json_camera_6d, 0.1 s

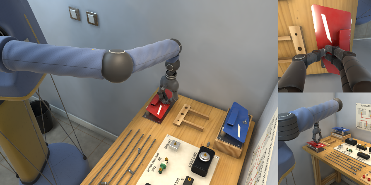R 164 46 1439, -3 73 68, -79 -44 43, 0, tips 0 -10 175, 15 9 178, -15 11 178. Base. Camera 1067, 0 -75 -66
{"arm": {"position": [0.164, 0.046, 1.439], "rotation": [-0.613, 0.527, -0.589, -0.790, -0.435, 0.433], "gripper": 0.000, "thumb": [0.000, -0.010, 0.175], "index": [0.015, 0.009, 0.178], "middle": [-0.015, 0.011, 0.178]}, "base": [0.000, 0.000, 0.000]}

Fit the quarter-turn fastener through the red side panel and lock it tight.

{"arm": {"position": [0.164, 0.045, 1.439], "rotation": [-0.604, 0.532, -0.594, -0.797, -0.429, 0.426], "gripper": 0.000, "thumb": [0.000, 0.020, 0.157], "index": [0.015, -0.015, 0.165], "middle": [-0.015, -0.015, 0.165]}, "base": [0.000, 0.000, 0.000]}
